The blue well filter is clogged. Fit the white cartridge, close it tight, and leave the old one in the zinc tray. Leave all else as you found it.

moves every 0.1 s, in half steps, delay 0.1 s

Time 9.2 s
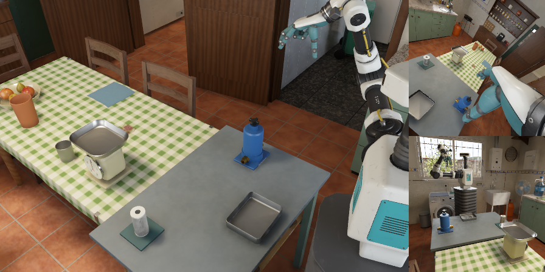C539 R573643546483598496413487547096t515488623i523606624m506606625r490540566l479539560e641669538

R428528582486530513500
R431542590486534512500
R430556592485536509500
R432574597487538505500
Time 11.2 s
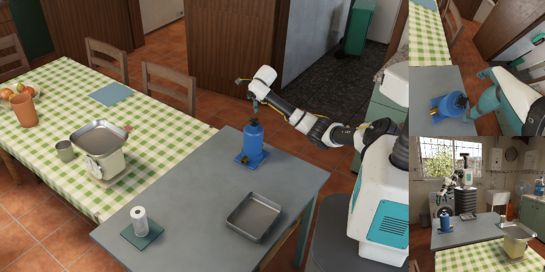C539 R547734599500600500490500600096t515488623i523606624m506606625r490540566l479539560e603717523

hold
hold
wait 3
R502492494
R502490494
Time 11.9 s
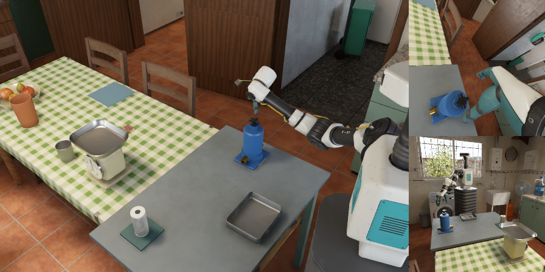C539 R547734599500600500491500600096t515488623i523606624m506606625r490540566l479539560e603718522

hold
hold
hold
R502522496t500506501i500490501m500493500
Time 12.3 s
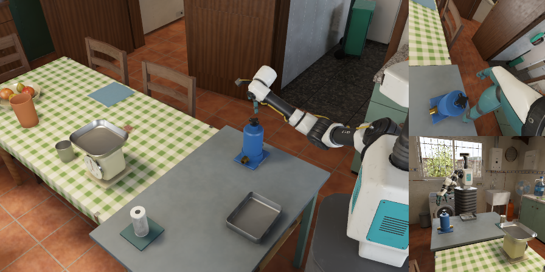C539 R547734599500600500491500600096t515488623i523606624m506606625r490540566l479539560e603718523

R502546496t500512501i500485501m500488500
R500562496t500513501i501486500m500488500
R501552498t500513500i501490500m500488500
R502534496t500505500m500490500
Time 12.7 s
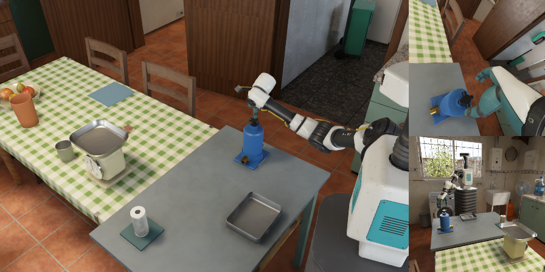C539 R547743599500600500491500600077t515500624i524590625m506594625r490540566l479539560e604720521

Rt500506500m500495500
Rt500505500i499498500
Rt501517499i499492499m500495499r500500498l500500498
Rt500505500i500497500m500496500r500500499l500500499
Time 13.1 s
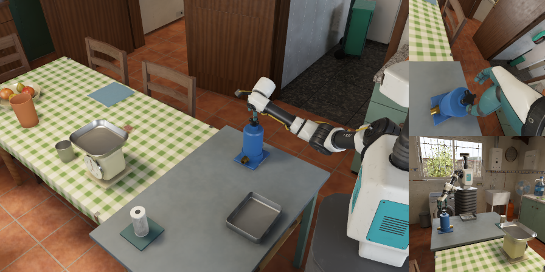C539 R547747599500600500491500600063t515508624i524585625m506587625r490540566l479539560e605722520

Rt500497500i500502500m500499500l501500500
Rr500500501l500500501
Rl500500501
hold
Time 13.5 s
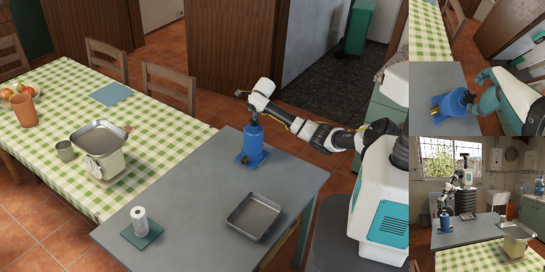C539 R547747599500600500491500600061t515509624i523585625m506585625r490540566l478539560e605722520

hold
R506516492501496498500t500506500i500495500m500495500
R512536488
R511544489500496500500i500495500m500495500
R505534493t500504500i500495500m500495500
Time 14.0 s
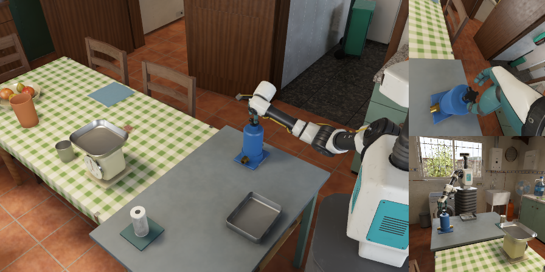C539 R549752598501600500489500599052t515513624i523581625m506581625r490540566l478539560e607724519

R502518496t500504500i500495500m500495500
Rt500504500i500495500m500495500
Rt500504500i500495500m500495500
Rt500504500i500495500m500495500
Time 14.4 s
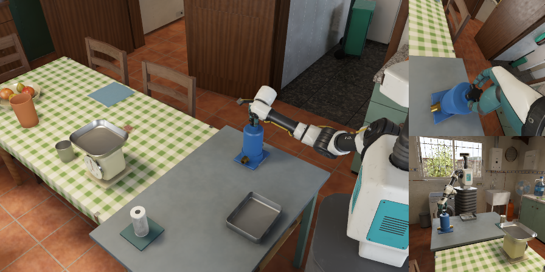C539 R549756598500600500488500599042t515518624i523575625m506575625r490540566l478539560e609725518

Rt500504500i500495500m500495500
Rt500504500i500495500m500495500
Rt500504500i500495500m500495500
Rt500499500i500495500m501500500
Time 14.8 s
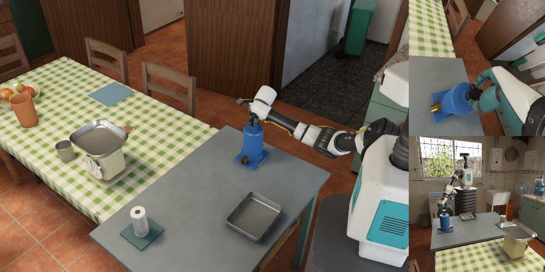C539 R549755598500600500488500599032t515521624i523569625m506569625r490540566l478539560e609725518

Ri500495500m500501500
Rt500509498i500497499m500496498
Rt502525494i499490497m499488496r500500497l501500498
Rt502527492i499488496m499487495
Rt503529491i498487495m499487495r500500497l501500497
Rt503530490i498486495m499486495r500500497l501500497
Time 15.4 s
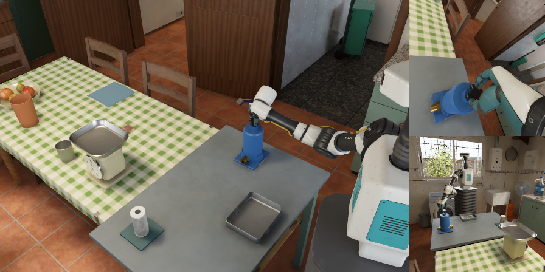C539 R549756598500600500488500599028t515524624i524566625m506567625r490540564l479539558e609725518

Rt503529490r500500497
R501496498502484501500t504533488i499484495m499484494r500500497l500500498
R499496497502456501500t505537485i498482494m499482493r500500497l500500498
R499496497500432500500t505541482i498480493m500481492l500500498
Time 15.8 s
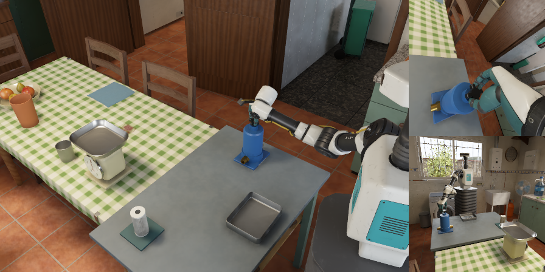C539 R549756598500600500485500599027t515524624i523565625m506566625r490540561l479539555e610725518

R499496497500422500500r500501497l500501498
R499496497500422500500t503540482l500501498
R498496495500422500500
R498496495499422502500
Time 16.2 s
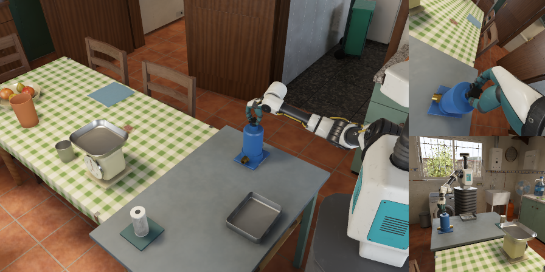C539 R548756597501600500439500579025t517525624i523565625m508566625r490540557l479540552e621720524

R498496495499422502500i498480492r500502499l500501499
R498494495499438502500
R500494496500466500500
hold
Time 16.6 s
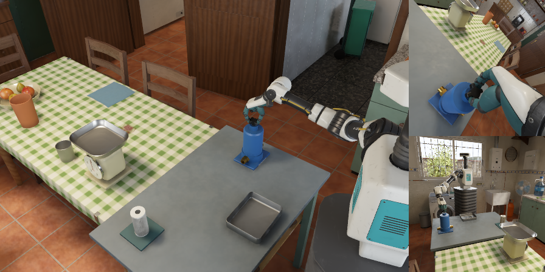C539 R548755597500600500407500536025t516526624i522565625m508566625r490542556l478541551e623714528

hold
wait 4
R499494497t501521494i500490497m498490496
Rt500501500i500500501m500499500
R497494497t500498500i500502500m500502500
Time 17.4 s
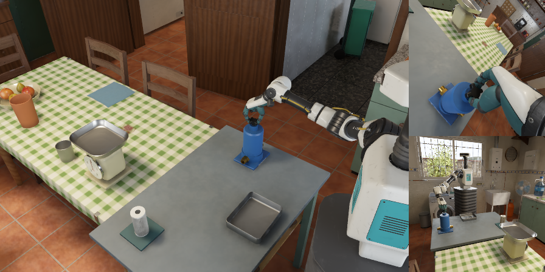C539 R548755597500600500406500535025t516525624i522565625m508566625r490542556l478542551e622713528

R497494497t500497500i500504500m501504500
R496494498t500491499i500511499m500511499r500499502l500499501
R496494498t499488499i501517500m499513500r500497503l501497503
R498494504i501510500r500499506l501498505
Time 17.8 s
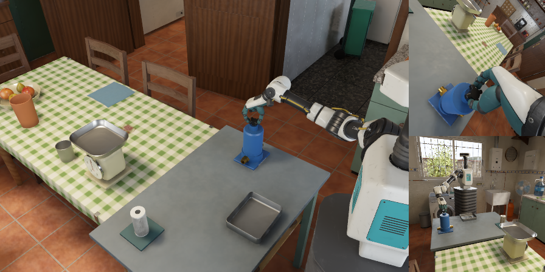C539 R547755597500600500406500535036t516519624i522570625m509571625r490542557l478541551e621713528

R502496510500502500500t499497500r500499504l500499503
R501496524500514500500t500501501m499501501r500500503l500500502
R498496536500526500500t500503501r500500502l500500502
R488496538500524500500m499500500
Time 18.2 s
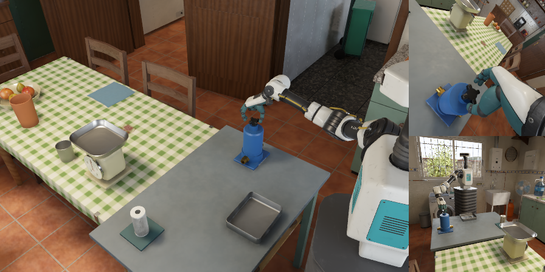C539 R547755600500600500408500538055t516510624i523581625m507581625r491540562l478539555e618713528

R477496529t498504500r500500502
R467496516r500500502l500500502
R462496503t498505500
R463496491r499500502
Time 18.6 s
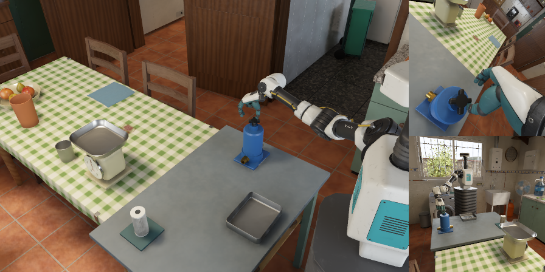C539 R543755607500600499412500548055t515511624i523580625m506580625r491540564l478539558e605710528

R466494479t500505500l501500501
R474494469t501505500
R483496462
R496496459t503503500
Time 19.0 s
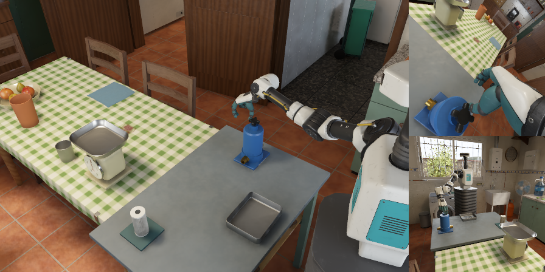C539 R536755604500600500412500547052t512514624i523580625m506581625r490540566l479539559e599710526

R505496459t504502500
R518496462t504499500
R529498467t504497500
R537498479t504495500
